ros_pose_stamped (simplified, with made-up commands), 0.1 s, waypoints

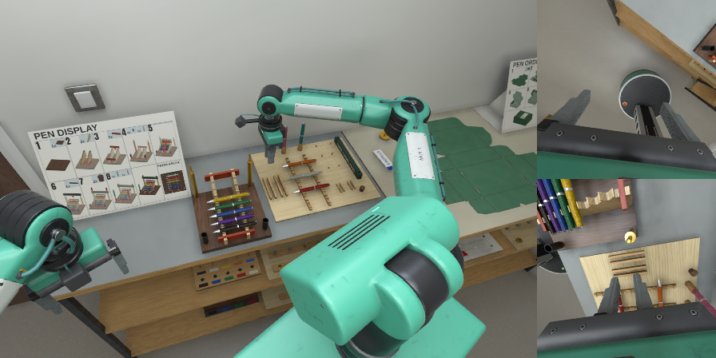R 617 -299 163, -7 4 -100, 92 -37 -8, 22. L 426 282 330, 0 0 -100, 0 -100 0, 110. Camera 45 200 915, 50 -44 -75, -63 -78 4
right_pose: {position: {x: 0.6172, y: -0.2994, z: 0.1626}, orientation: {x: -0.829, y: -0.558, z: 0.019, w: 0.034}}
right_gripper: {position: 0.0219}
left_pose: {position: {x: 0.4260, y: 0.2825, z: 0.3298}, orientation: {x: -1.000, y: 0.000, z: 0.001, w: 0.000}}
left_gripper: {position: 0.1100}

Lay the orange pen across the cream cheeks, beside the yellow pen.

right_pose: {position: {x: 0.6223, y: -0.3942, z: 0.1253}, orientation: {x: -0.830, y: -0.558, z: 0.009, w: 0.014}}
left_pose: {position: {x: 0.4260, y: 0.2828, z: 0.3302}, orientation: {x: -1.000, y: 0.001, z: 0.001, w: 0.000}}
